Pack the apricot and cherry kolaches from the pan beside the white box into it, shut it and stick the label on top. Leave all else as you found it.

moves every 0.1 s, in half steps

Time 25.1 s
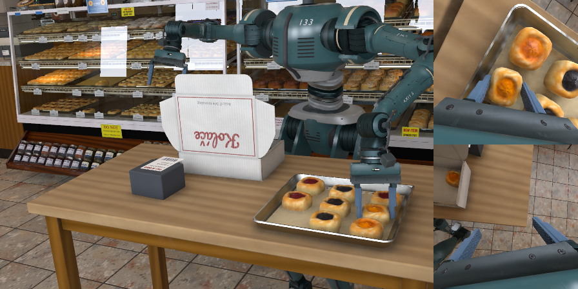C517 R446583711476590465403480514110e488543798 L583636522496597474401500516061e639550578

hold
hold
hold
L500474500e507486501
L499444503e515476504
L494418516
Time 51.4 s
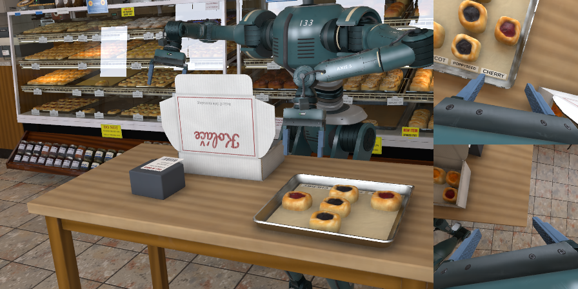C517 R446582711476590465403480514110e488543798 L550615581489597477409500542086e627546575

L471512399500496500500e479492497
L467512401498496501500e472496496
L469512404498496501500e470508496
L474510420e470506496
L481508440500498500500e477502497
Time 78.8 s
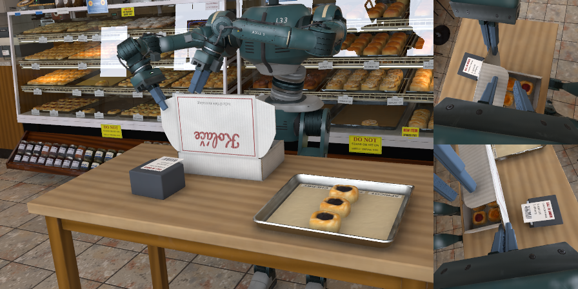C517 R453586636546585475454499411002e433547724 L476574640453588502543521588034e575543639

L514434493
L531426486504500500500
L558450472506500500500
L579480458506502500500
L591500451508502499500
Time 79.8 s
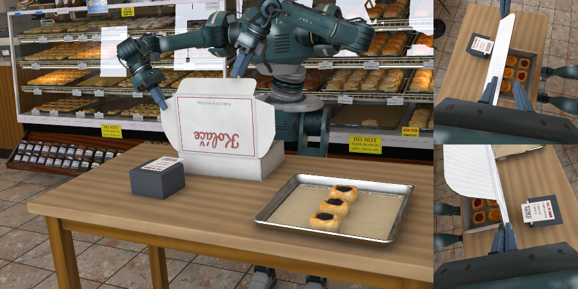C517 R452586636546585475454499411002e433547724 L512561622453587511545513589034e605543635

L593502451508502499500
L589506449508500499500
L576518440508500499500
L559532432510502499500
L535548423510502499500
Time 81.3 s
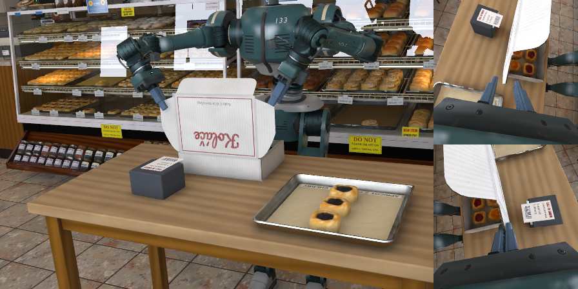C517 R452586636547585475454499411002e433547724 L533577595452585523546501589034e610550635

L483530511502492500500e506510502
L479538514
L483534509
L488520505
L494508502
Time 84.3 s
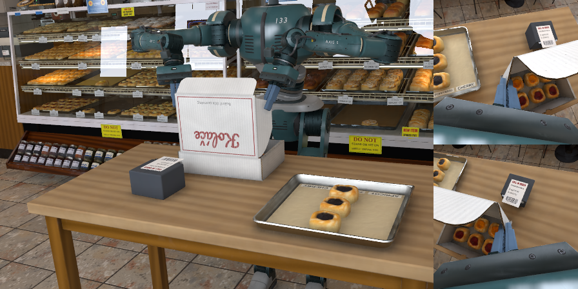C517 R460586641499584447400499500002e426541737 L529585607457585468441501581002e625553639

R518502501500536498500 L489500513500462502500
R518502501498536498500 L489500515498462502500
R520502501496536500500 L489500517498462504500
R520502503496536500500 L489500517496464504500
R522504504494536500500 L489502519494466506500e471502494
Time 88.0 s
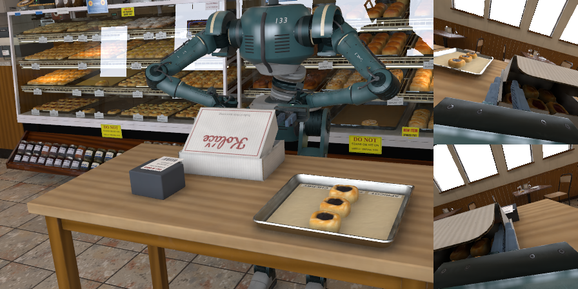C517 R477608662453505412412503547002e437575730 L545607643455509411411500545024e630582651

L557482456501514480500
L533480454501514480500
L501478460501516480500
L481472459500518476500
L477468456500520472500
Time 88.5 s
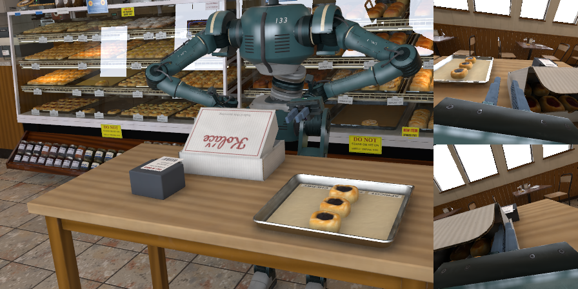C517 R477608662453505412412503547002e437575730 L551601632446519418419516557024e646564652

L477466454502520472500
L477466454502522470500
L477468460502522470500
L476470468502522472500
L472472480502522472500e491456489
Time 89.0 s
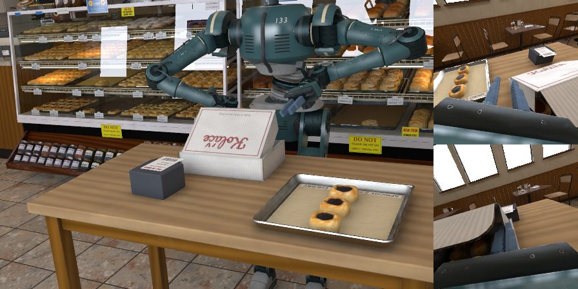C517 R477608662453505412412503547002e437575730 L545592621438535430439534571024e650551652

L471474490502522470500e483456483
L470478502502520470500e476456478
L469480512502520470500
L466484527502522472500
L464486535502522472500
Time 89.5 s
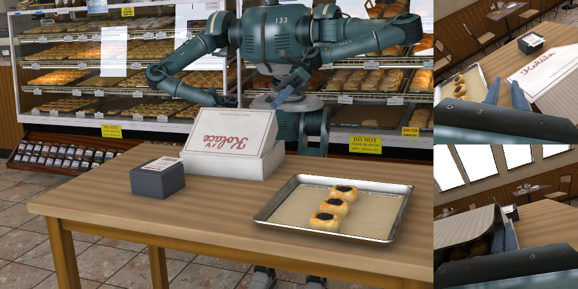C517 R477608662453505412412503547002e437575730 L536586623437553443464546581024e643540647

L465488543502522470500
L463486547502522470500
L463488549502522470500
L465488547502520470500
L465488547502520472500
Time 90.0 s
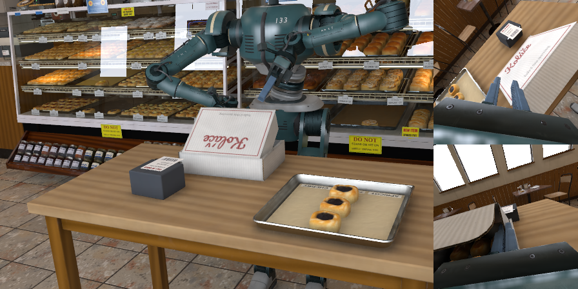C517 R477608662453505412412503547002e437575730 L527583635444570455495551586024e628528641

L463490547502522472526e429448491
L463500547502522472500e425452493
L465508545502522470500
L465518545502522470500
L467524542502520472500
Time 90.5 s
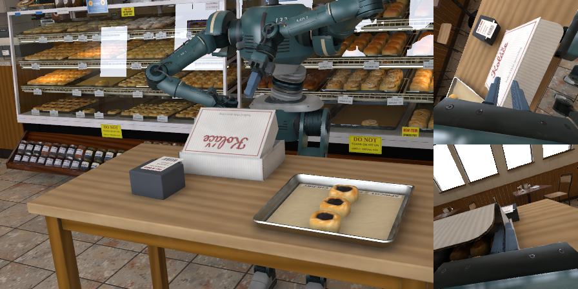C517 R477608662453505412412503547002e437575730 L518583647457584466525547585024e608518639

L473526538500518476500
L478522530501514482500
L487514517501508490500
L496504504
hold
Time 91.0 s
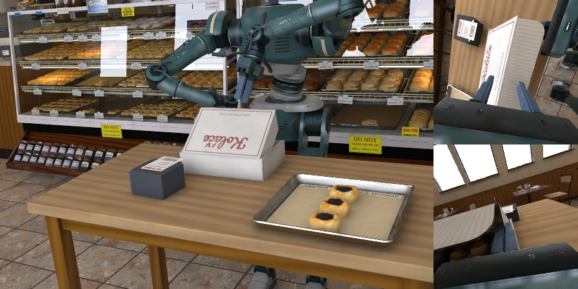C517 R477608662453505412412503547002e437575730 L513588654466589470540542582050e596516639

hold
L500512496
L502524494
L504528494
R500506500504498500522 L504526496
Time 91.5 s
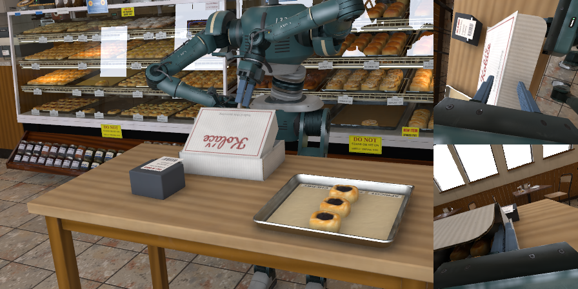C517 R477608662453505412412503547002e437575730 L513591653466589471540542582050e596519639

L502516496
hold
hold
hold
hold
R502500502
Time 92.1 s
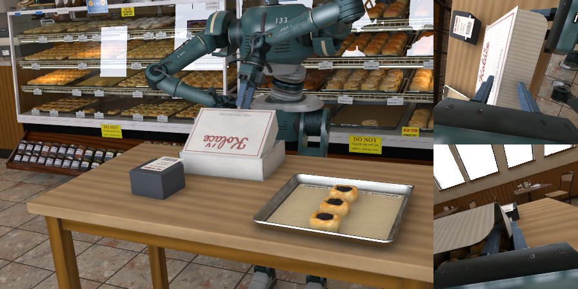C517 R477609662454507411411503546024e437575730 L514593652466589471539542582050e597520638

R507500516e501514512
R514502533e502530528 Le496492502
R520500549e503542544
R518498557e502542554
R498496550504496502500e487518563
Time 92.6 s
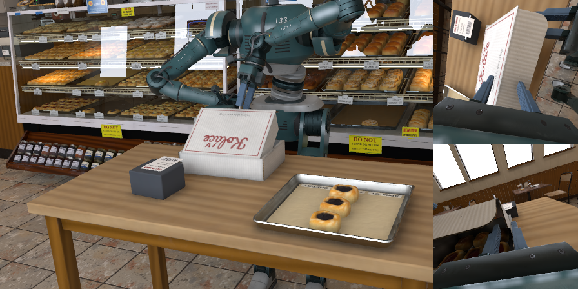C517 R481609671454507411411503546024e437583738 L514593652466589471539542582050e596519638

R471494536508492503500
R444488524513486507500
R429480515515482509500
R438474498517482509500
R457470481519482509500
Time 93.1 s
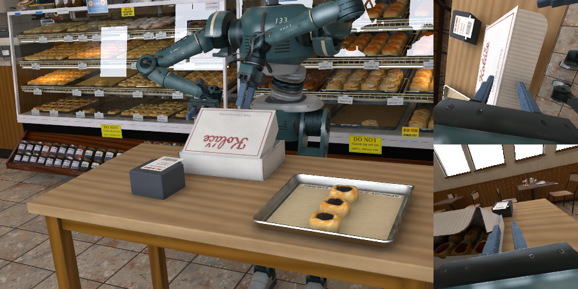C517 R468605677464515408407492535024e426568758 L514593652466589470540542582050e596519639

R465468464521478511500e479424542
R465470458523474512500
R469478454525474512500
R474488450527474512500
R478496447525474512500
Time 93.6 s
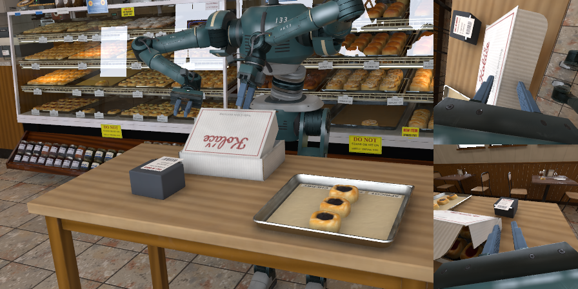C517 R459598666482533407403478511024e422551767 L514593652466589470539542582050e596519638

R480500445525474512500
R482504447525474512500
R484504447525472512500e501446454 Le502500500
R488508447525474512500e505438437
R492506446525474512476e511438431
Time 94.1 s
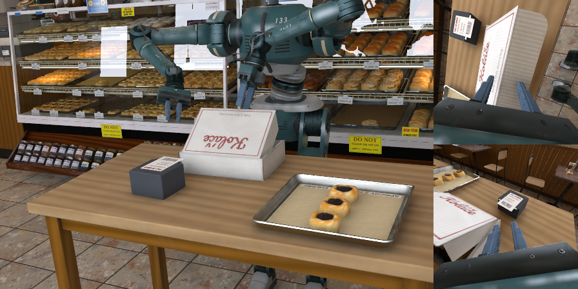C517 R455599652499552414407468482024e422539757 L514593652466589471540542582050e596519639

R502508446527474512500e518436422
R510510445525474512500e528432414
R522514442525474514500e543430399
R530516444525476512500e562422389
R533514454521480511500e575424396
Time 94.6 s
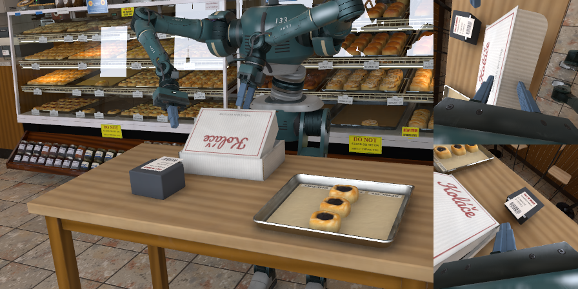C517 R458602637511570430419466453000e431521733 L514593652466589470540542582050e596519639

R527510464515486509500e566446419
R524510468513488507500e546480443
R528512466513488507500
R543516457519482509500e505556462
R554520446523476510500e505586454
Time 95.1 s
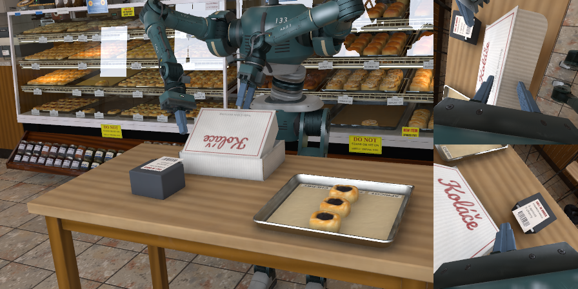C517 R466605627514580442429467438000e442519718 L514593652466589471539542582050e596519639

R558522442525474510500e526586438
R558526442525474512500
R564538445525474512500
R571552451523476512500
R570566465519480511500
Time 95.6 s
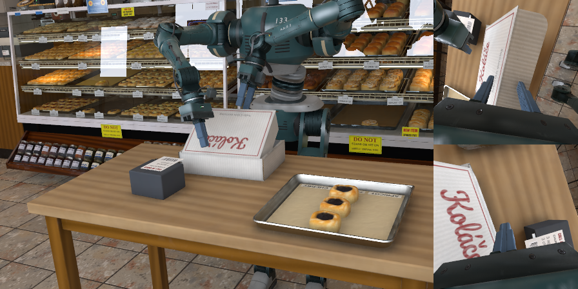C517 R482614612516593466449478417000e457538699 L514593652466589471540542582050e596519639

R563568477515484509500 L500502500
R546552501508490505500e550530474 L500512498
R530530520 L498522496
R509510517 L498530496
R501504508500500500500 L496534494
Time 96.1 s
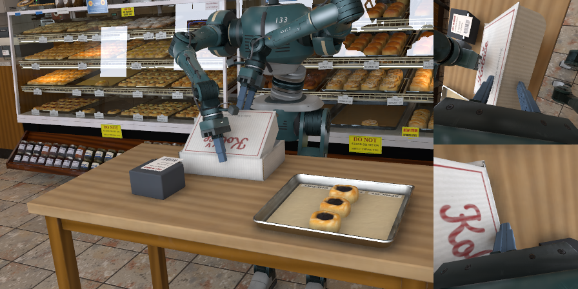C517 R493625612514595474457482412000e467545693 L513597652466589471540542582050e595521638

L495536488
L493536484
L493534482
L490532479
L490528477
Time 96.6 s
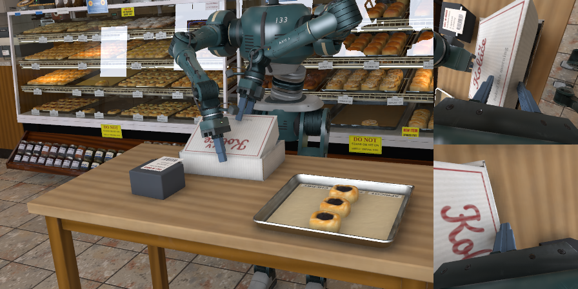C517 R493625612514595474457482412000e467545693 L512605649466590471540541582051e593527637

L490524479
L493514484
L495506490
hold
hold
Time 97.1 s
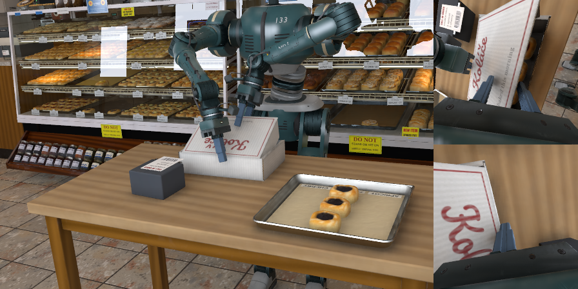C517 R493625612514595474457482412000e467545693 L511608647466590471540541582050e593529636

L498508494496500500503
L500518494
L500524498
L502524504
L507524510
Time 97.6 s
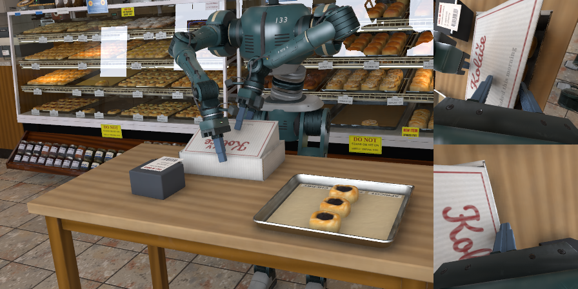C517 R493625612514595474457482412000e467545693 L511612647466589469540543581055e592531636

L509522515502500500500
L509516517
L509510517
hold
hold
